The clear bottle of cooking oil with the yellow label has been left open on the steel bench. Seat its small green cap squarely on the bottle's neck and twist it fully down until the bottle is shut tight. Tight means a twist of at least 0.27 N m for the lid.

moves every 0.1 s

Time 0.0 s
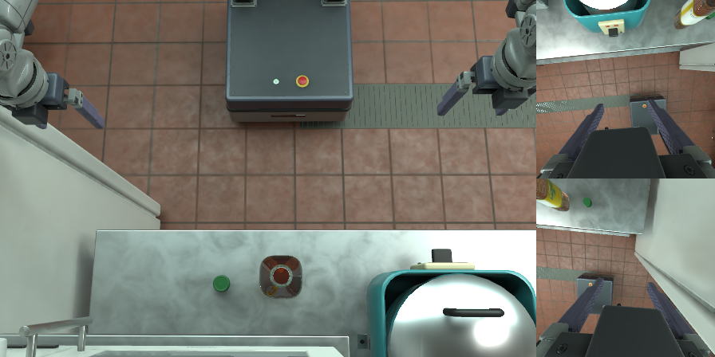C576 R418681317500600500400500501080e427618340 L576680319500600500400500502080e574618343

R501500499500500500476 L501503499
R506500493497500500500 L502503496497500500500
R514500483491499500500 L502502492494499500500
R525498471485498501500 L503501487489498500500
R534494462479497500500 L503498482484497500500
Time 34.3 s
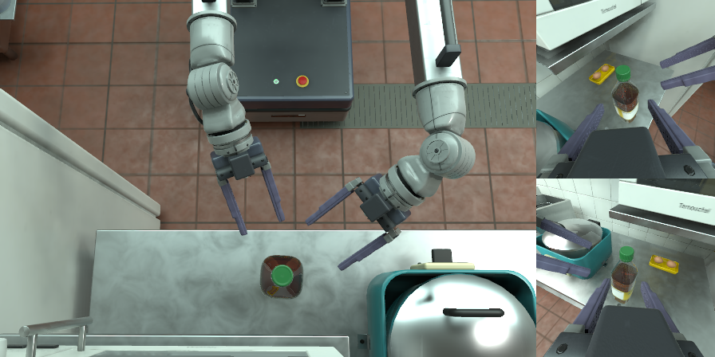C576 R493703278526558423405501469056e476667349 L519703270434559454442499581080e561667321

R501504502501505501500
hold
L501503499500500500500
hold
hold
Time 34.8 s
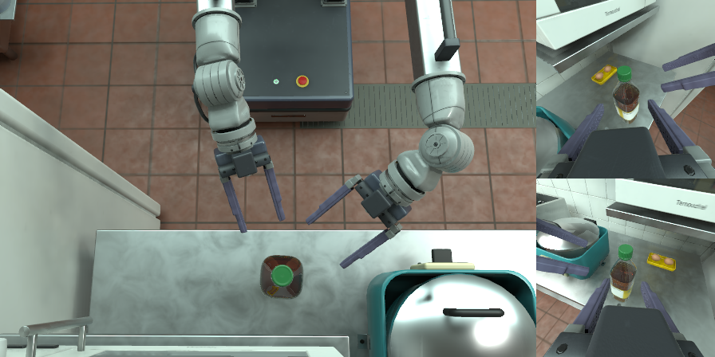C576 R493703278524558422404500471056e478667351 L519703270435559452441499580080e561667324

hold
hold
hold
hold
hold
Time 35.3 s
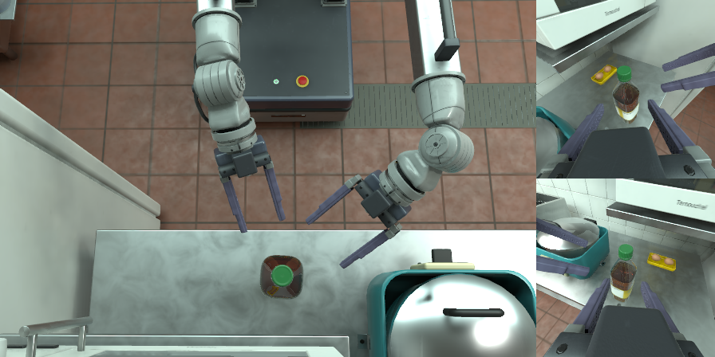C576 R493703278524558422404500471056e478667351 L519703270435559453441499581080e561667324

hold
hold
hold
hold
hold
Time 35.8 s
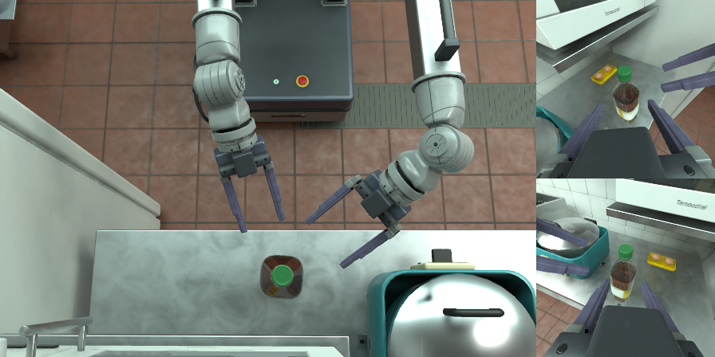C576 R493703278524558422404500471056e478667351 L519703270435559453441499581080e561667324

done
